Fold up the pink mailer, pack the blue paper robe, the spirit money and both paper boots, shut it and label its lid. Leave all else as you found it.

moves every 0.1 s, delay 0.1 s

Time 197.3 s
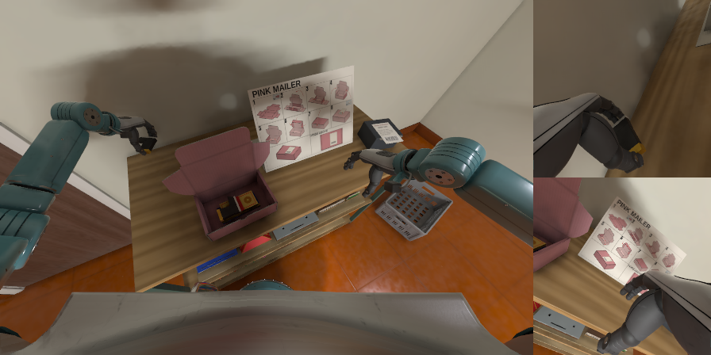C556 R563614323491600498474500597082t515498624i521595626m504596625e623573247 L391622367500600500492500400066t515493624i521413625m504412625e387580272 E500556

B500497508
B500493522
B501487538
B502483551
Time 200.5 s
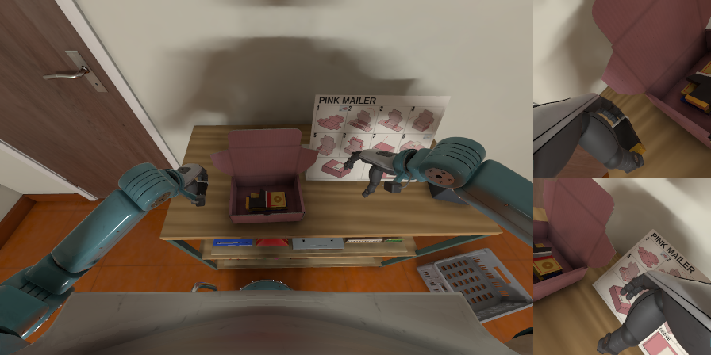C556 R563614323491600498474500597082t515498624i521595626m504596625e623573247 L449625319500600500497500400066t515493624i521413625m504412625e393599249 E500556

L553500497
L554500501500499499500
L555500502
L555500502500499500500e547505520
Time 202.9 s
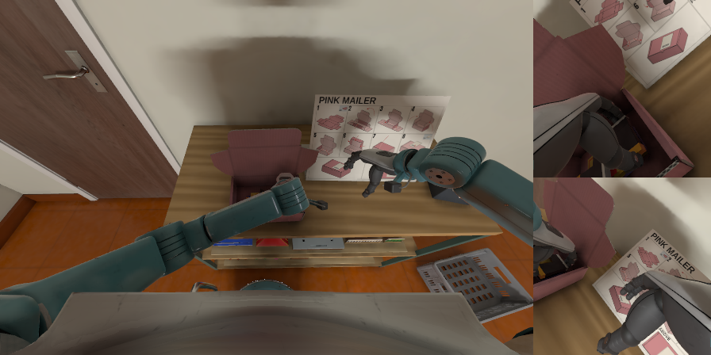C556 R563614323491600498474500597082t515498624i521595626m504596625e623573247 L513642324500600500504500400066t515493624i521413625m504412625e445602273 E500556

hold
L499501499500499500500t501487500i499509500m500504500
Lt500496500i500503500m500501500
Lt500501500i500499500m500499500
L500501500t500501500i500499500m500499500
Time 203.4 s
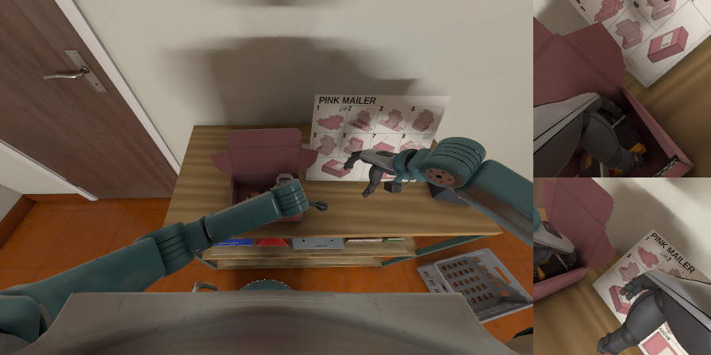C556 R563614323491600498474500597082t515498624i521595626m504596625e623573247 L513642323500600500504500400066t515494624i521413625m504412625e445603272 E500556

Lt500501500i500498500m500498500
Lt500502500i500498500m500498500
Lt500505500i500495500m500495500
Lt500505500m500496500
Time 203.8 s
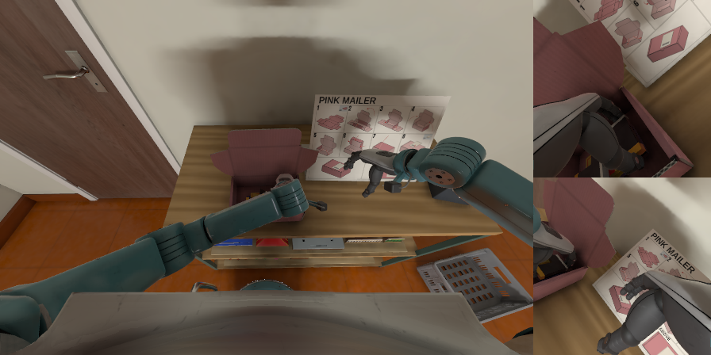C556 R563614323491600498474500597082t515498624i521595626m504596625e623573247 L513642323500600500504500400072t515496624i521410625m504409625e445603272 E500556

Lm500498500
Lt500501500
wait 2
L500497500
L500479500
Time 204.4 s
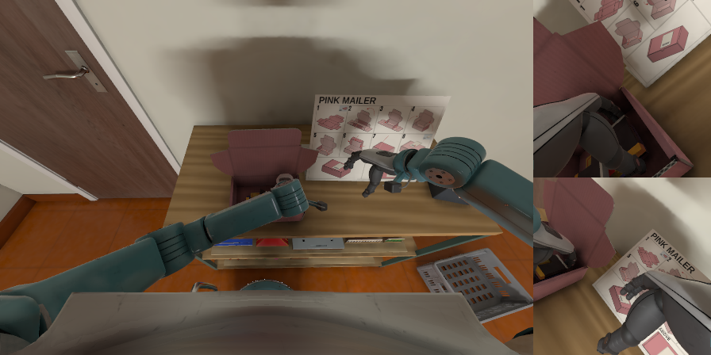C556 R563614323491600498474500597082t515498624i521595626m504596625e623573247 L513642323500600500504500400080t515500624i521406625m504406625e445603272 E500556

L500460498e500489515
L501454486e499487518
L501459477e500489515
L500475482e501494509
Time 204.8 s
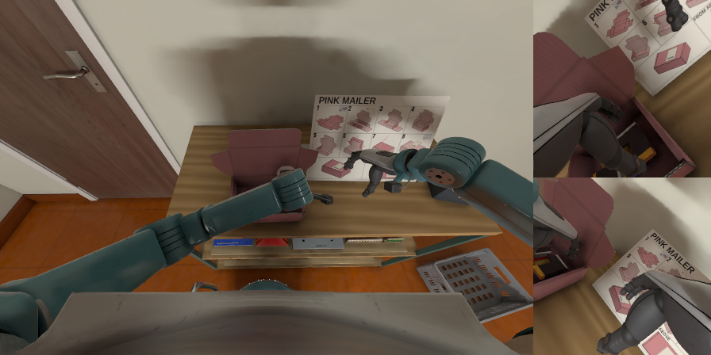C556 R563614323491600498474500597082t515498624i521595626m504596625e623573247 L513629321501600500504500400079t515500624i521406625m504406625e445599277 E500556

L500491493
hold
hold
hold
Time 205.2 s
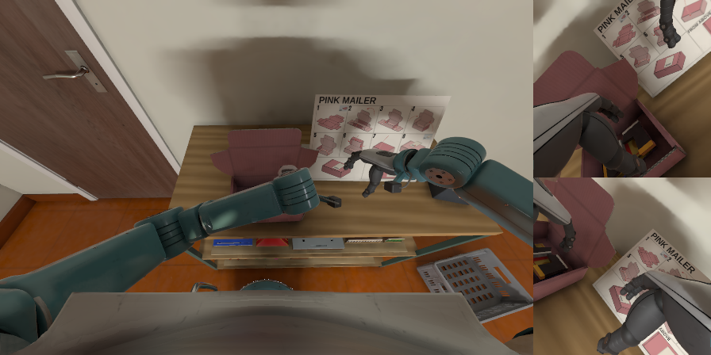C556 R563614323491600498474500597082t515498624i521595626m504596625e623573247 L513622317500600500504500400079t515500624i521406625m504406625e446598279 E500556

R499499501502493500500t500506500i500496500m500494500 L481493501500509500500t500494500i500506500m500505500
R497499502504485501500t500512500i500490500m500489500 L462487503500517500500t500489500i500511500m500511500
R495498502505482501500t500512500i500489500m500488500 L453484504501520499500t500488500i500512500m500512500
R496498502505482501500t500511500i500490500m500489500 L453484503501520499500t500497500i500502500m500501500e439489501
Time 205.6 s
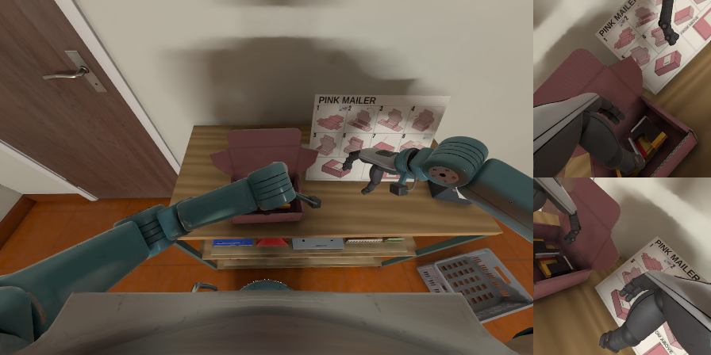C556 R562613324491600500461496592067t515506624i521588626m504588625e624572247 L503619317500600500489500401064t515493624i521414625m504414625e436598280 E500556

R497498502505481501500t500504500i500499500m500499500 L454484503500520500500t500487499i500508499m500504499
R498499502505481501500t500515498i500492499m501495499 L454484504500520500500t500497500i500504500m500504500
R497499502505482501500t500502500i500497500m500498500 L454484504500519500500t500498500
R497498502506482501500t500509499i500492499m500494499 L454484503500519500500t500491499i500507500m500504500
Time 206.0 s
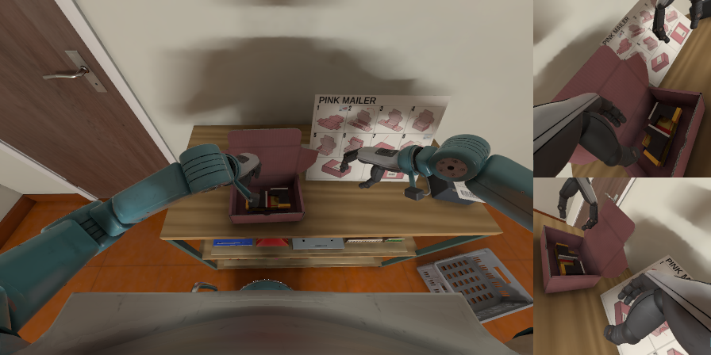C556 R560613325489599505438489578046t515518624i521579625m504580625e625569247 L483612319501600501460502408049t515484624i521421625m504419625e410592279 E500556

R497498502506482501500t500495501i500501500m500500501 L454484503500520500500t500501500i500499500m500501500
R497499502505482501500 L454484504500520499500i500498500
R496499502505482501500 L456485504500520499500
R496499502505481500500 L460486504500520499500
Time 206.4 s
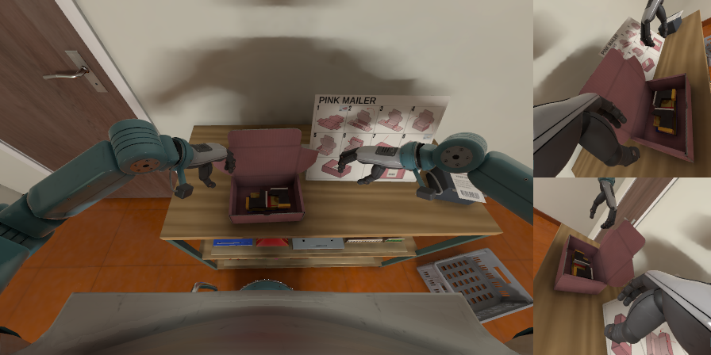C556 R559612326485598510420482557048t515516625i521579625m504579626e625569248 L464605320502600502435503424048t515484624i521421625m504421625e387580271 E500556

R497499502505481500500 L467488504500519498500
R497499502505482501500 L476490504501519497500
R497499502505482501500 L486492505501519496500
R497498502505482501500 L494495505501519495500
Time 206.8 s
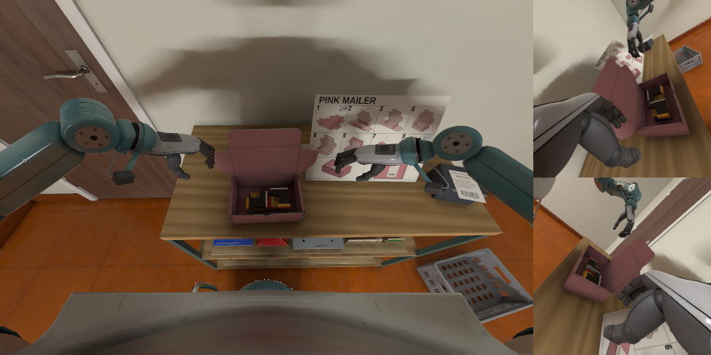C556 R557611326481597513408478532049t515515625i521579625m504579626e622572252 L452600322506600502416506445050t515486624i521421625m504421625e375569264 E500556

R497498503505482501500 L499497506501519494500
R497498503505482500500 L502498506502520494500
R496498503505481500500 L503498506502520494500
R495498503504481501500 L503498506501519495500
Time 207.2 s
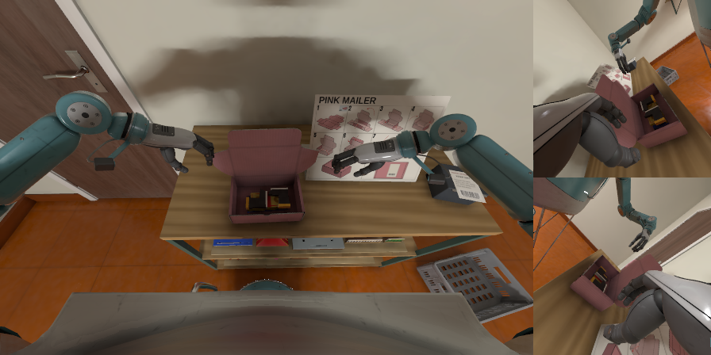C556 R556611328476596514403476505050t515515625i521579625m504579626e619575257 L452598325515599501405515471050t515486624i521421625m504421625e376569265 E500556

R493496505502482502500 L503498506501519495500
R491493508501483502500 L503498506502519494500
R487490511499482502500 L502497506502519494500
R484488513497482502500 L502498506501519494500
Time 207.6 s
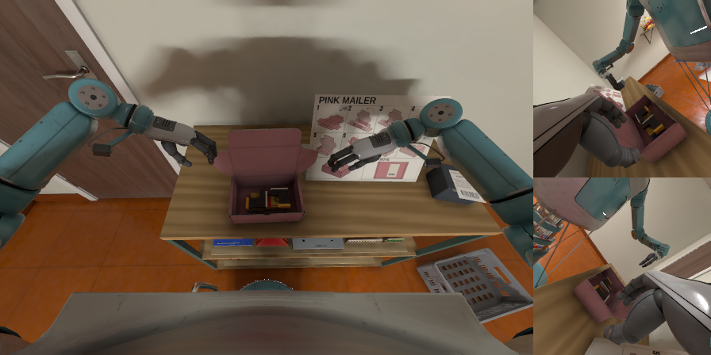C556 R551608331469595508407472475050t515515625i521579625m504579626e610577270 L453597327525597497403525503050t515486624i521421625m504421625e383573273 E500556

R482486514496482502500 L503498506501519494500
R481486514496482502500 L503498506502519495500
R480486515495482503500 L503497507502518495500
R480486515495482503500 L503498507501518495500
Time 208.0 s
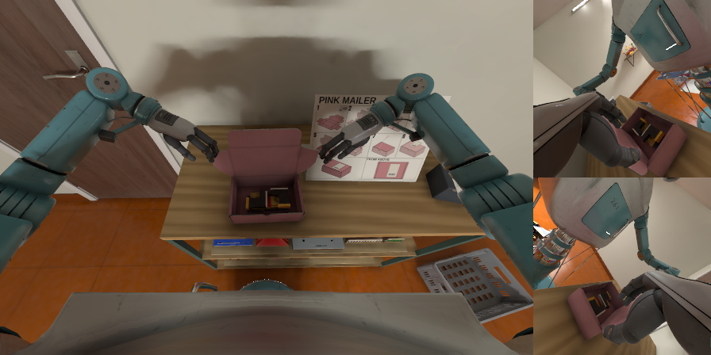C556 R544602335465594496417467455050t515515625i521579625m504579626e599575283 L454596329531595492409532527050t515486624i521421625m504421625e389574280 E500556

R480485515495482502500 L503498507501519494500
R481486513496483502500e456466533 L503498508502519494500
R488491508498490501500 L504501515502515496500
L504504521501511498500
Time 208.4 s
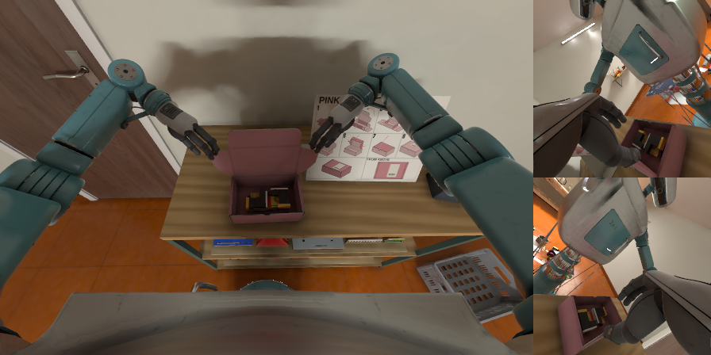C556 R536596341465591480432460438050t515515625i521579625m504579626e579562300 L456595334536592485424539552050t515486624i521421625m504421625e403571291 E500556

L504503516500506499500
R501500501500500500500
hold
hold
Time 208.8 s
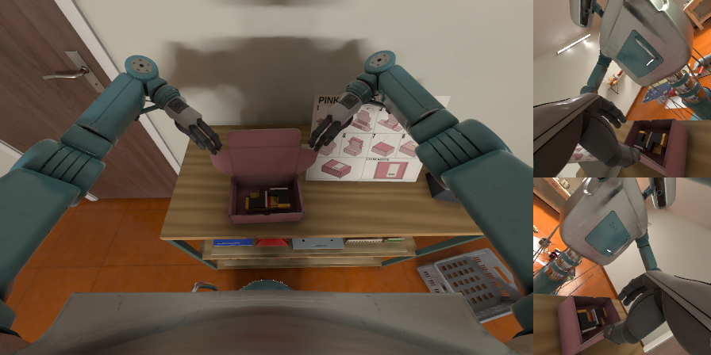C556 R536596341465591480433460438050t515515625i521579625m504579626e578562301 L457596338537591483428540556050t515486624i521421625m504421625e409568296 E500556

hold
R493512501 L507512502
R485523501500501500500 L514523503
R484524501500503500500 L515524502500497500500
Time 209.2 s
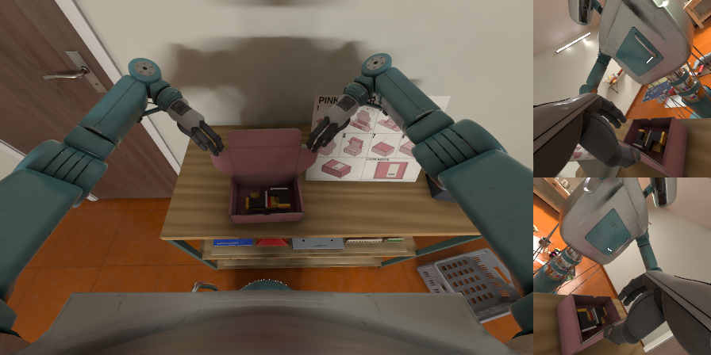C556 R533601341465591480432460438050t515515625i521579625m504579626e575563301 L460601338537591483427540556050t515486624i521421625m504421625e411570296 E500556

R489519501500507500500 L512518502501493499500
R493511499500512501500 L508511499501488499500e485513487
R496506498501516502500 L504506498501484498500
R498502496502518502500 L502503496502482498500
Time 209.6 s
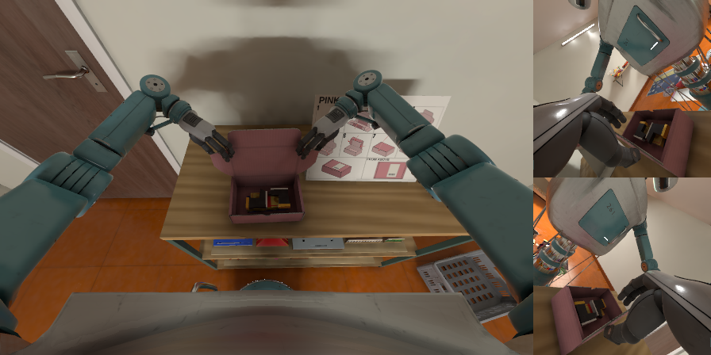C556 R529606341462591485425460447050t515515625i521579625m504579626e577568298 L463606339539591488421540547050t515486624i521421625m504421625e409573293 E500556

R499501495503519502500e536519473 L502501495503481498500
R500500494504519502500 L501500494504481498500
R499500493504518502500 L501500494505481499500
R499501493505518502500m500500499 L502500493505482499500
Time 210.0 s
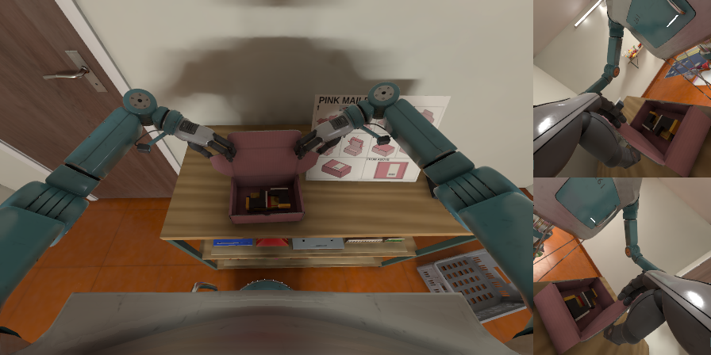C556 R529607340458591500414461467050t515514625i521579625m504580626e592577288 L464607337542591504412540525051t514486624i521421625m504421625e398580282 E500556

R498500493505519502500 L502500493504482498500t501499500
R498500493504519503500 L503500494504481498500
R497500493504518503500 L504500494504481498500m499500500
R496500494504518503500m499500500 L504500494504481498500t503498500
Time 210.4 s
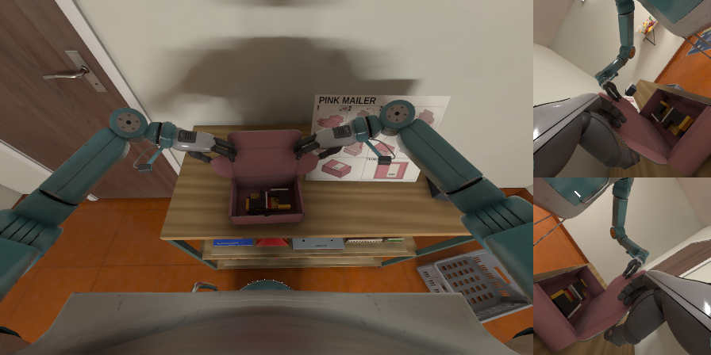C556 R528607338458589518409460489051t513513625i521579625m505579625e602582275 L465607335540589521408540503051t513487624i521421625m505421625e389583270 E500556

R496500494504519503500t503502499 L504500494504481498500
R496500494503519503500 L505500494504481497500t504498500
R495500494503519503500t504502499 L506500495504482496500m499499500
R494500495503519504500t504502500 L507500495503482496500
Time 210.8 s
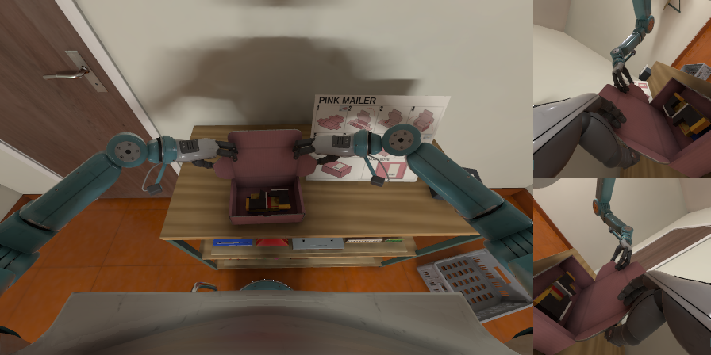C556 R526607336463587533411457512050t514514624i521579625m504579625e609583265 L467606333534586537412543481050t514486624i521421625m504421625e383584261 E500556

R493499495503518505500 L508500495503482496500t504498500
R492499494503518505500m499501501 L508500495503481495500t504498501
R491499494502518505500 L509500496503481495500
R489499495502519505500t503502501 L511500497502481495500
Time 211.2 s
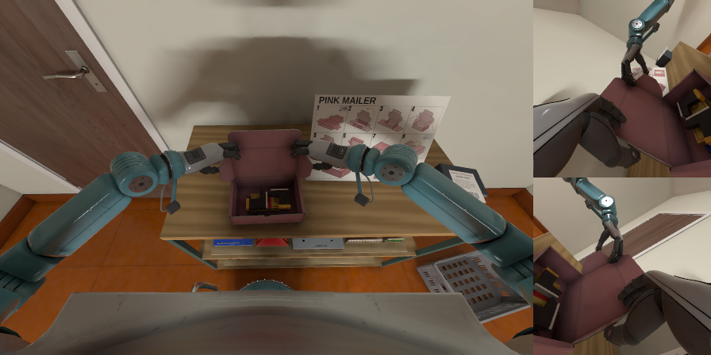C556 R523606334469582548421450535050t515514624i521579625m504579625e609589255 L470606332527582550424551459050t515486625i521421625m504421625e388594250 E500556

R487500497501518505500m499502500 L513500498501482495500t503498500
R483500498500513504500m500502500 L517500499500487497500m500498500
R481500499500507502500 L520501500500494498500
R486501500t503502500 L515501501
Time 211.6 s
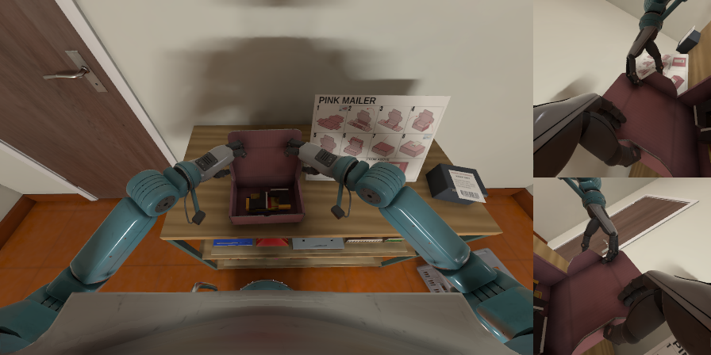C556 R518605333473580554431445547050t515514625i521579625m503579625e598600249 L476605331522580556435555447050t516486625i521421625m504421625e401605244 E500556

R493502500499500500500 L507502500
hold
Rt502502500 Lt502499499m500501500
hold
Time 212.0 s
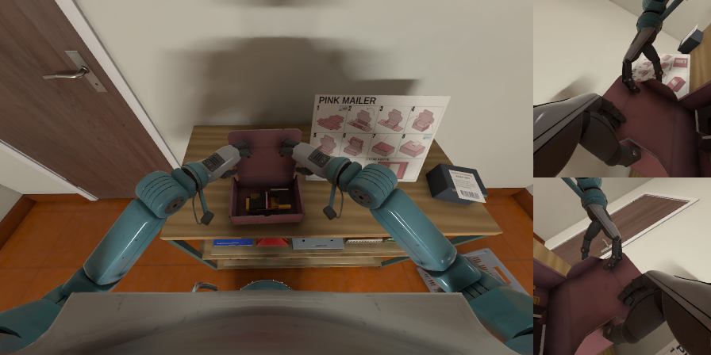C556 R515605333473580554432445548050t516514625i521579625m504580625e594603249 L478605331522580556436555447050t516486624i521421625m504420625e406607244 E500556

hold
Rm501500500 Lt501499500
R505500499500496498500t500501500i500495500m501495500 L495499499500504502500t499500500i500505500m500505500
R515498497500489496500t499500500 L485498496500511504500
R520496498500484494500t499501500i499500500m499500500 L481497496500516506500t499499500i501500500m500499500
R517496500500482494500t500514498i500495499m500499499 L484496498499517507500t500490500i500503500m501500500
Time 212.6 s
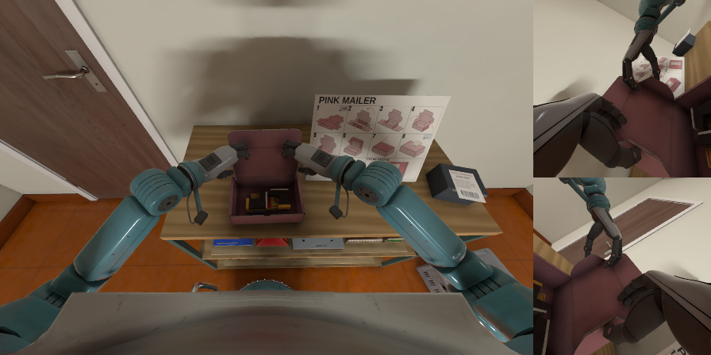C556 R518605332472581552427447543047t516514625i521576625m504576625e600598251 L476605330524580554431553452047t515486624i521424625m504424625e399603246 E500556

R512495502500482494500t502527494i500487497m500494498 L489495501499518507500t501478497i499510498m501504499
R509495503500482494500t503533490i500481495m500490497 L491495502499518506500t503468492i499518496m500509498
R508495503499485495500t500493501i500504501m500500501 L491495502499515504500t502477493i500513496m500507498
R507496502498489497500t499479504 L492496502498511502500t499515503i501491502m500498501
